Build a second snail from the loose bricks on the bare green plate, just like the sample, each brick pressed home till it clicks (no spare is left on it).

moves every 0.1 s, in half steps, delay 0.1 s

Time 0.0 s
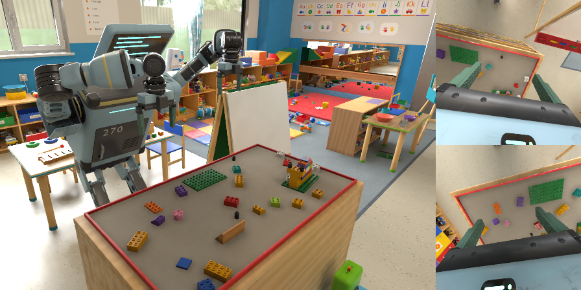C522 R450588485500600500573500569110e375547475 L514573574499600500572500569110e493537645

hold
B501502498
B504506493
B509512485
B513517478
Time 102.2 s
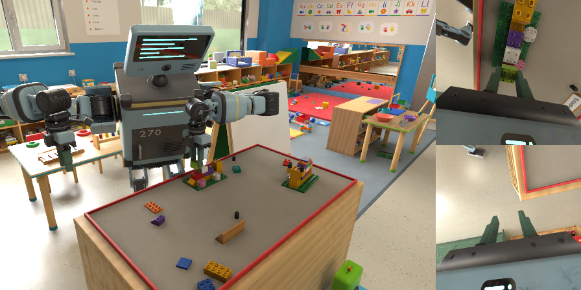C522 R380612460500600500569500428042e315572497 L481628503500600500569500427030e551575538

L500514500
L500520502
L502520502
L502518502
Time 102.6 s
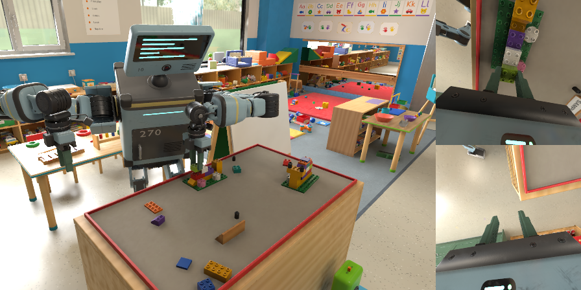C522 R380612460500600500569500428042e315572497 L481632503500600500569500427030e551577538

L502512502
L502506502
L500506500
L500508500
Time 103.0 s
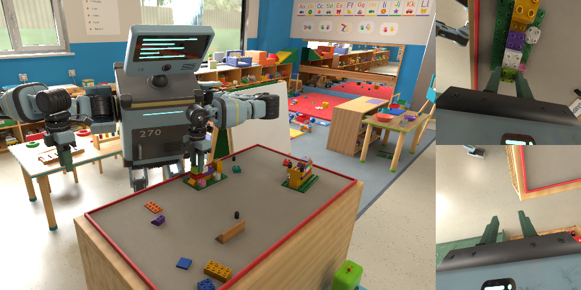C522 R380612460500600500569500428042e315572497 L482634503500600500569500427030e551579538

L500512500
L500516500
L500524500
L500528500
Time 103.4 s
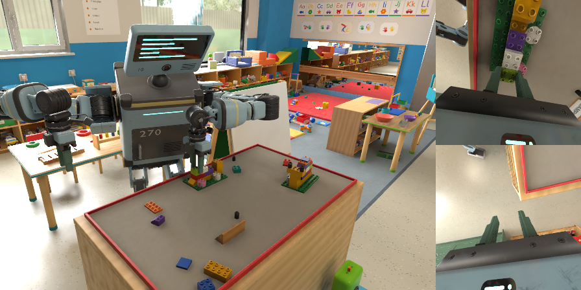C522 R380612460500600500569500428042e315572497 L481635503500600499569500427030e551580538

hold
L500526500502500500500
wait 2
L500514500
L500504500500500500512
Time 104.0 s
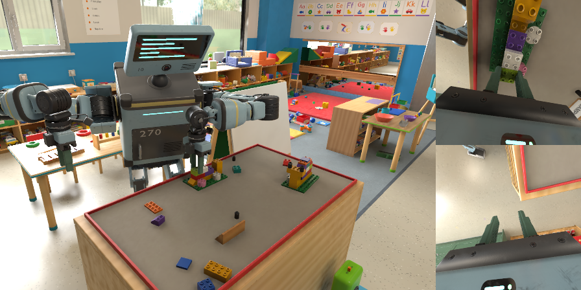C522 R380612460500600500569500428042e315572497 L481635503500600500569500427030e551580537

L500502500
hold
hold
L502494502500500500512
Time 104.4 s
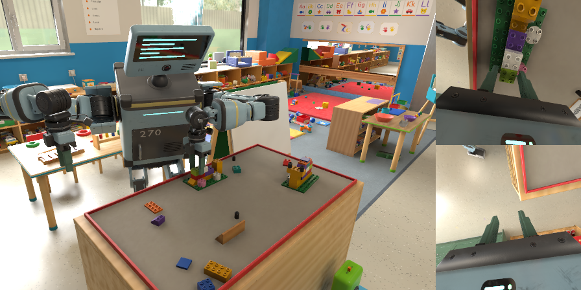C522 R380612460500600500569500428042e314572497 L481636503500600500569500427042e551580537

L514470507500498500500
L533446514500496500500e524468529
L560450526500492500500e541470554
L582470537500490500500
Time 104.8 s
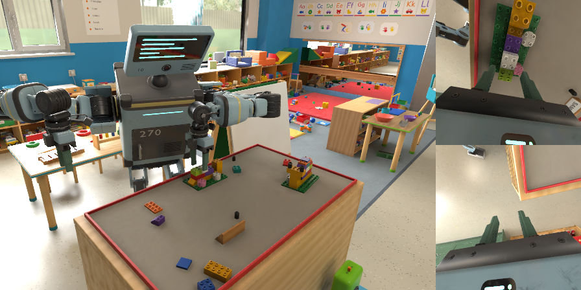C522 R380612460500600500569500428042e314572497 L485630505500600500570500428054e554577541

L595486542500488500500
L597490542500488500500
L597496542502488500500
L597500542502486500500e544508601
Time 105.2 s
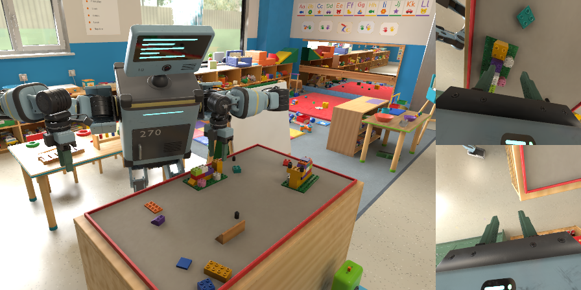C522 R380612460500600500569500428042e315572497 L504625513500600499576500434054e567576559

L595502542500486498500
L595502542500488498500
L597506544502488500500
L597506542502488500500
